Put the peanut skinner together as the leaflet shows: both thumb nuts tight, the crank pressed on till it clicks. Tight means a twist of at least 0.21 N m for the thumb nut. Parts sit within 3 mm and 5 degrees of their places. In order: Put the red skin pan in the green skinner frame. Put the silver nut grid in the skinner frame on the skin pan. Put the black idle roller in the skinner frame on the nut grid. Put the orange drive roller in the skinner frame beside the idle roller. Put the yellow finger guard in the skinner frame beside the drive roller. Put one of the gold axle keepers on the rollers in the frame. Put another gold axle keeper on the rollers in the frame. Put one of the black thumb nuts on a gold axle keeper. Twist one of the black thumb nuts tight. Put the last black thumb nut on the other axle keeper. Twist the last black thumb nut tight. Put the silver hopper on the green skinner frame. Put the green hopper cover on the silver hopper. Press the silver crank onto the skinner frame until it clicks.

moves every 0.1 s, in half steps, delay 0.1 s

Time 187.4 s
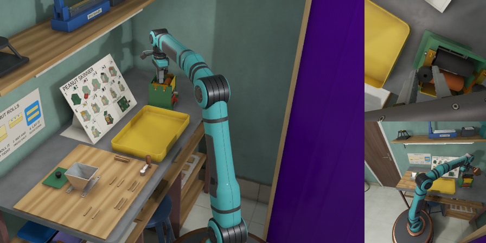C533 R478747734500600500464500593027

R502496496500598500500
R502496496498574499500
R502498496498546499500
hold
hold
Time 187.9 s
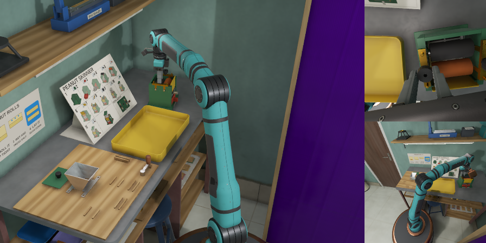C533 R478747734500600500514500599027

hold
hold
R502498496500502500510
R502498496500500500509
hold
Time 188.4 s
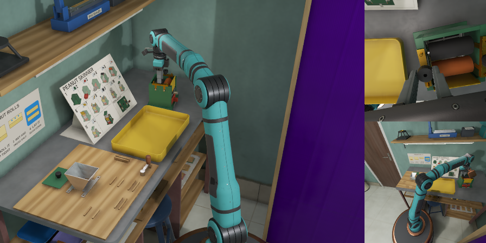C533 R478747734500600500518500598035

hold
R501494498
R501484498
R502470496
R498456490500496500500
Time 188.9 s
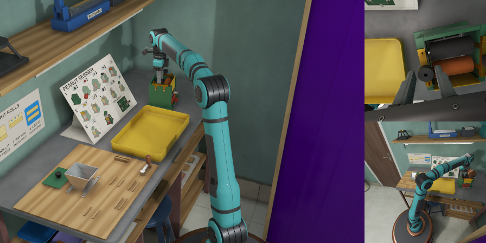C533 R478746734500600500518500598036

R493446479500490500500
R481448457500478500500
R472458432500466500500
R457476402500450500500
R447494377499436502540
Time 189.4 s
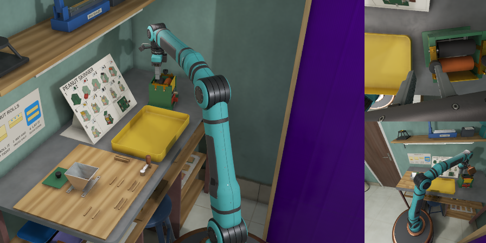C533 R475738727501600500506500600036

R435506358499424502540
R431516344499416502540
R427520338500412500540
R427522334500412500524
R427524334500412500500
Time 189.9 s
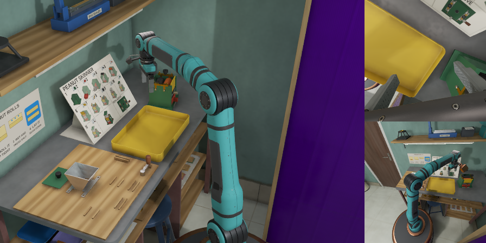C533 R463740700501600500457500590106

R427524334499412502500
R427524334499412502500
R425522333499412502500
R425522333499412502500
R425522333499412502500
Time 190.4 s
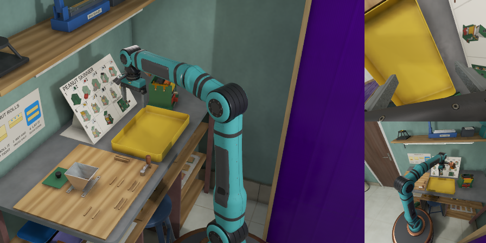C533 R448745666501600500411501546106

R425524333499410502500
R425524333499410502500
R425524333499412502500
R425524333497412501500
R425522333497412501500
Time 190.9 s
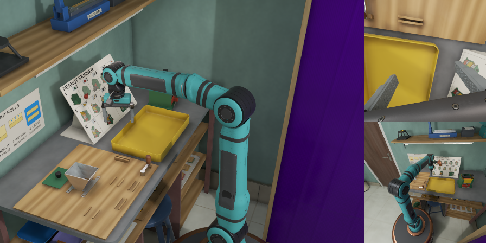C533 R435750637501600501400501495106

R425522333497412501500
R424524334497412501500
R424524334498412504500
R424524334496412503500
R426524335497414501500
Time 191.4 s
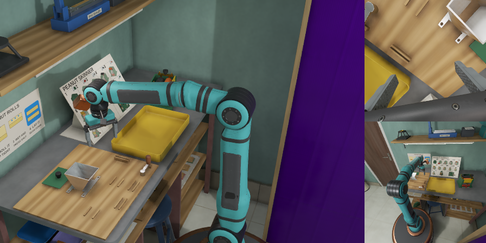C533 R422755606501600501420501441106

R431522347497420501500
R438522361497428501500
R451520388497442501500
R461520413499456502500
R474520444499472502500
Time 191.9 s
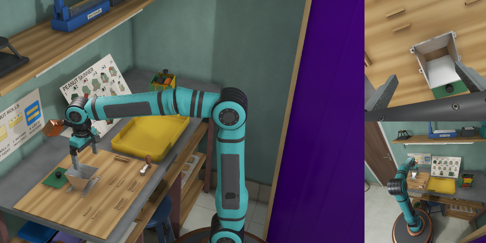C533 R411759579501600500457501410106

R485516468499484502500
R493512483
R497508492
hold
hold
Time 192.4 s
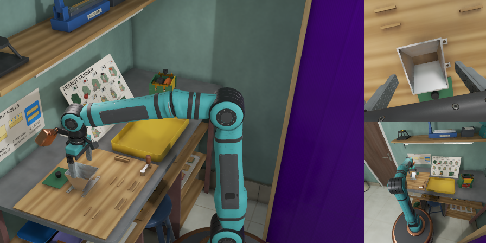C533 R408763574500600500467500406106

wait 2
R503502499
R503508499
R500518500
R500526500
R500534500
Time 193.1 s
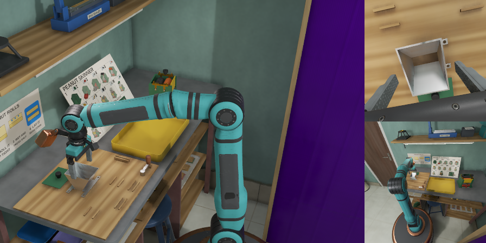C533 R408764574500600500466500406106

R501536498
R501532498
R501524498
R501514498
hold
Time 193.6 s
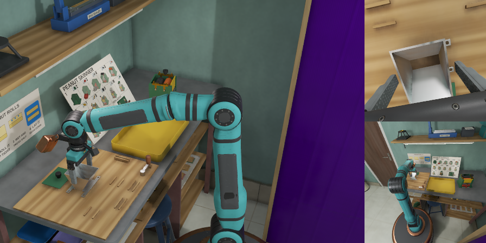C533 R407771574500600500466500406106

hold
hold
hold
R501498498500500500460
R501498498500500500460
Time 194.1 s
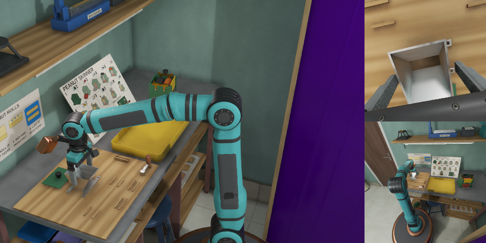C533 R407771574500600500466500406104

R501498498500500500460
R503498499500500500490
R503490499500500500490
R503476499500500500490
R505456503
R511436510
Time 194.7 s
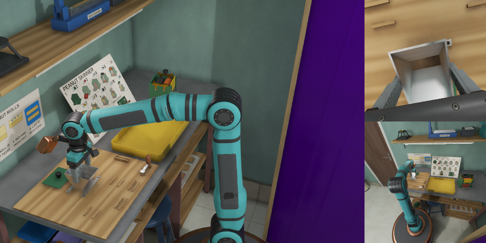C533 R407771574500600500466500406081

R521424529
R537424552500498500500
R554432579
R572442606
R585454625500496500500
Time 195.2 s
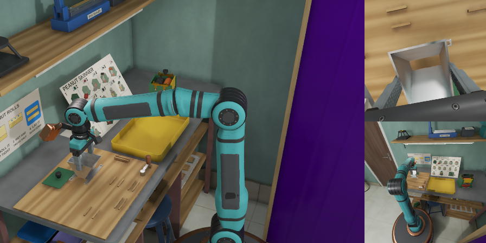C533 R412759581500600499467500406081

R594458639
R597460645502496501500
R600462649
R602462650503496499500
R601462651
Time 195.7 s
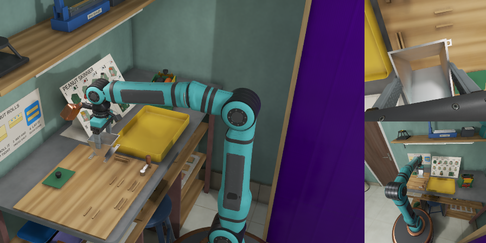C533 R427751607499600499469499405081

R601462651503496499500
R601462651503496499500
R601462651
R598462652503496499500
R593462654501496498500
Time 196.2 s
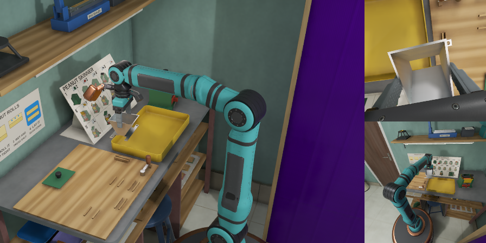C533 R445745636499600499471499404081

R586462658501496498500
R578460662501496498500
R569462666
R562460670503496499500
R557462672503496499500
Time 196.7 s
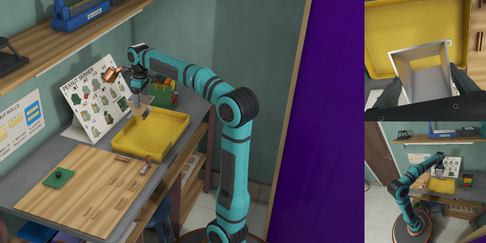C533 R460738666500600499474499404081

R552460674
R552460674501496498500
R549460675
R551462675500496500500
R549462675502496501500
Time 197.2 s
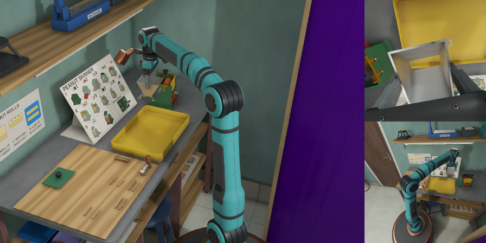C533 R470730702500600499476499403081

R549462675
R548466667503496499500
R546472658
R541484637501496498500
R534498611
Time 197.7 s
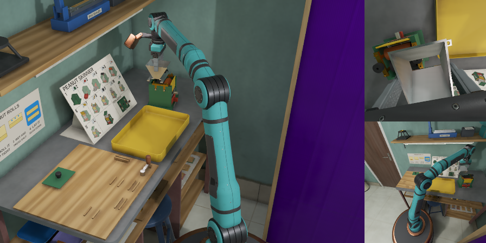C533 R477724732500600500478500402081

R523516579
R515532546
R509538522
R505536507
R504524502
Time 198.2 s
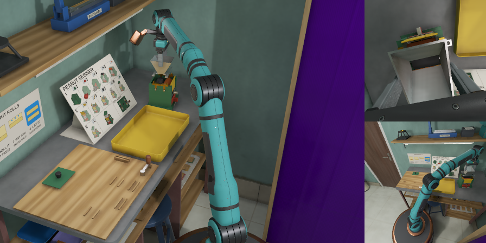C533 R481728747500600500479500402081

hold
R501502498
hold
hold
R504500497
R504504497
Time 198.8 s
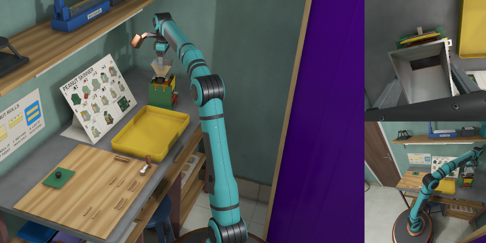C533 R481731748500600500479500402081

R504512497
R504518497
R504524497
R504526497
R502522496
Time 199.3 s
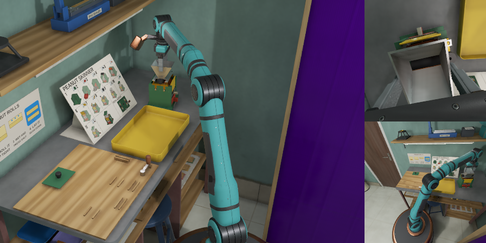C533 R481735748500600500479500402081

R501516498
hold
hold
hold
R503500499500498500517
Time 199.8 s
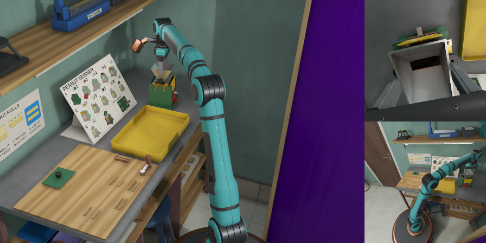C533 R481738748500600500479500402081

hold
hold
R502498496
R502484496
R502458496
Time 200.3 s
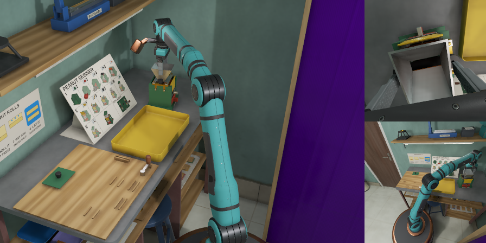C533 R481738748500600500480500402098

R502420496
R502378496
R499358488
R496358476500502500500
R491382451
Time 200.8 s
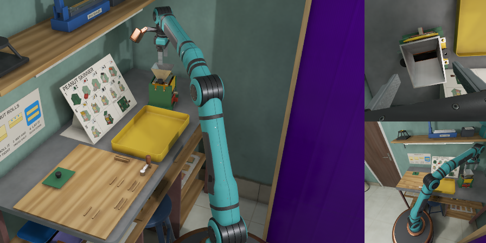C533 R481721748500600500480500402098

R483414422
R476452392500502500460
R467488365500504500460
R463516347500504500460
R459532336499504502468
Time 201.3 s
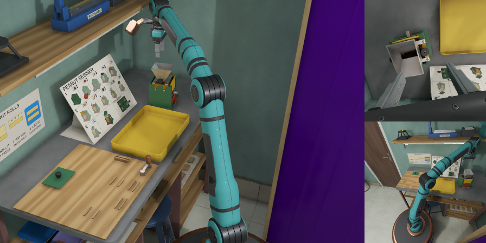C533 R477709731500600500478500402066

R460538330499504502500
R459540327499504502500
R459542327500506500500
R459542327
R458542329499506502500
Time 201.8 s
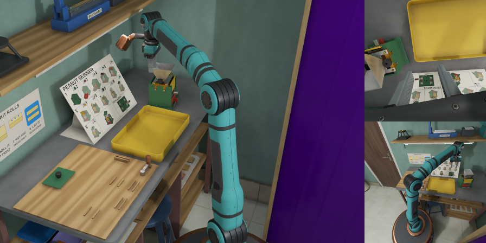C533 R470717699501600500475500403045

R458542329499504502500
R453540331499504502500
R446540336499504502500
R433538343499504502500
R417538353499504502500
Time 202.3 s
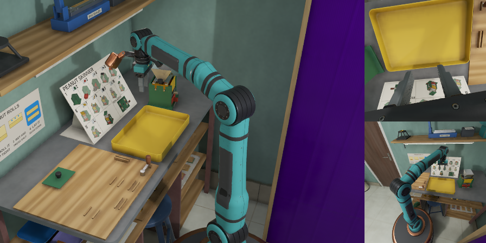C533 R461725667501600500473500404045

R402536361499504502500
R387536369
R378534374499504502500
R374534376
R371534377499504502500
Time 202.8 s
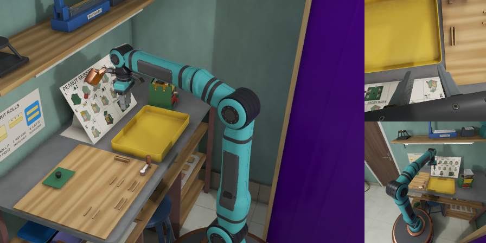C533 R442732642501600500470501405045

R371534377499504502500
R369534378
R369534378499504502500
R369534378499504502500
R369536378
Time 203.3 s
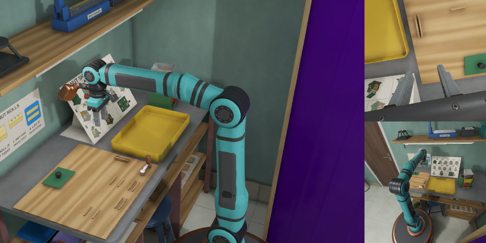C533 R416740616500600501468501405045

R370534376499504502500
R369534378
R373538383499504502500
R380546391
R397562406
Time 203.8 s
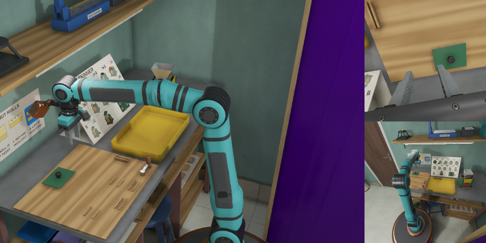C533 R395747595500600501466501406045

R418578423497502501500
R440594445
R463610466
R480606481
R494590490
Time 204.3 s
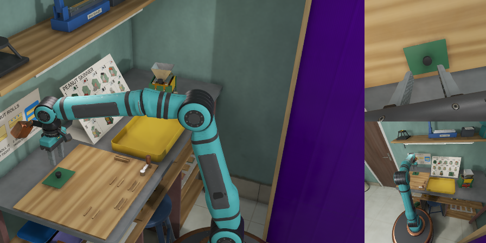C533 R381763583500600500465500406045

R498560495
R501532498
hold
hold
hold
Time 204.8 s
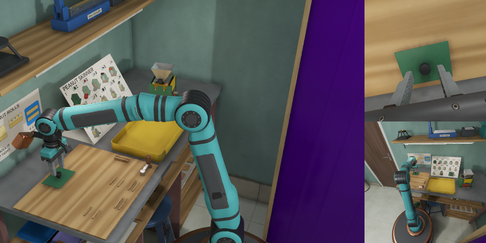C533 R381773582500600499465500406045

hold
R501502498
R501506498502502501500
R501514498
R501520498
R501526498
R501530498
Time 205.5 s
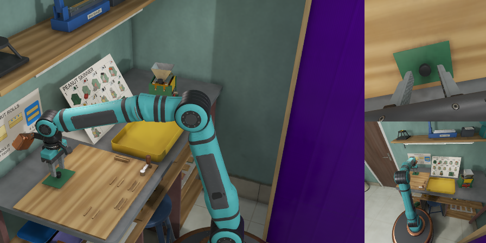C533 R381775582500600500464500407045

R501526498
R501520498
hold
hold
hold
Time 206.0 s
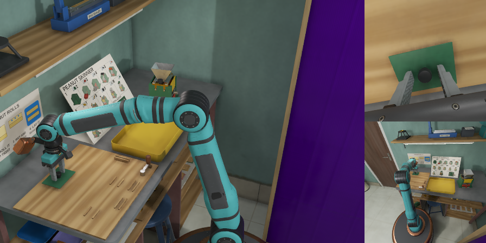C533 R381780582500600500464500407045

R503498499
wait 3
R501498498500500500460
R501498498500500500460
R501498498500500500460
hold
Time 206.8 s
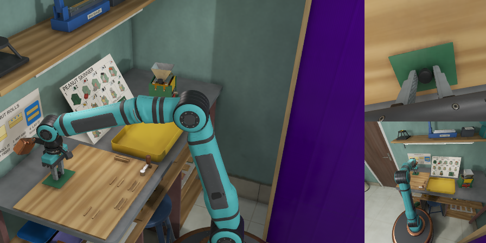C533 R381781583500600500464500407023

R501496498
R501490498
R503484499
R511472505500502500500
R520464514500504500500
R539458533500508500500
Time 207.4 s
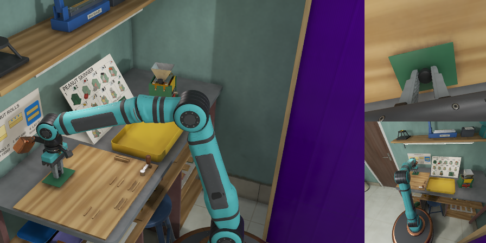C533 R381778583500600500464500407022

R560454550500514500500
R586452574500520500500
R605450593502526501500
R621450608503530499500
R629450614503532499500
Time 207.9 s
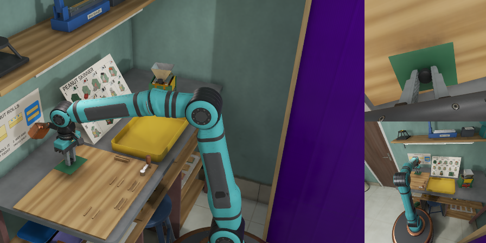C533 R394770595499600500453499412022

R632448616501532498500
R633450618501532498500
R633450618501532498500
R635450619503532499500
R635450619503532499500
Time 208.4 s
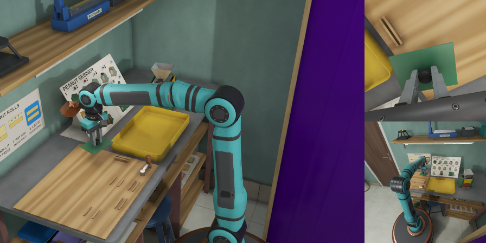C533 R418761618500600499436499423022

R635450619503532499500
R635450619501532498500
R635450619501532498500
R631448622501532498500
R626448624501534498500
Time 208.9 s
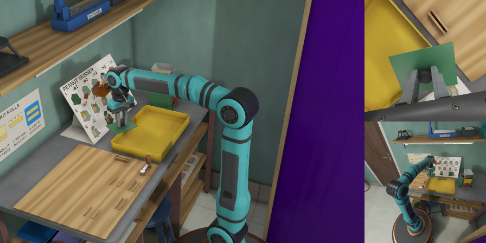C533 R442752642499600499421499439022

R613448631501534498500
R601446638503536499500
R584444650503536499500
R570442658503538499500
R561442665501538498500
